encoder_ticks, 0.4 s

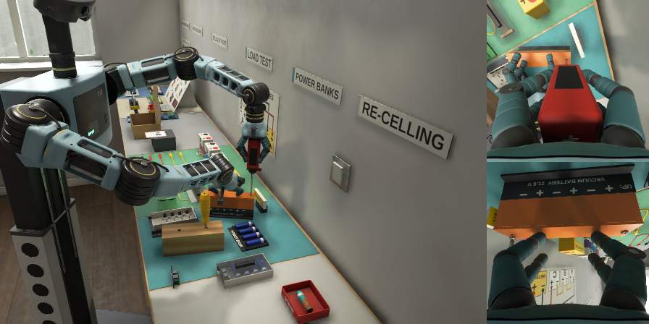R joints 65 7 -89 66 -83 40 48, 490 163 110, 3 71 -70, -100 5 0, 60, tips 18 -37 131, 19 39 130, -19 40 131, -19 -40 131. L joints 107 22 -118 66 -68 78 37, 577 160 239, 1 3 -100, 100 -2 1, 35, tips 19 25 130, 19 -26 130, -19 -23 130, -19 23 130. Torso joints 815. Base. Camera 626 -1009 762, -6 90 -42, 100 8 3
2786,2123,1036,2796,1104,2501,2596,60,18,-37,131,19,39,130,-19,40,131,-19,-40,131,3261,2302,704,2804,1273,2936,2467,35,19,25,130,19,-26,130,-19,-23,130,-19,23,130,815,0,0,2048

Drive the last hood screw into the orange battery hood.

2776,2114,1037,2775,1106,2500,2575,66,19,-41,131,19,41,131,-19,41,131,-19,-41,131,3251,2297,703,2791,1273,2933,2460,20,18,-6,117,21,22,98,-17,21,101,-17,-21,103,814,0,0,2048
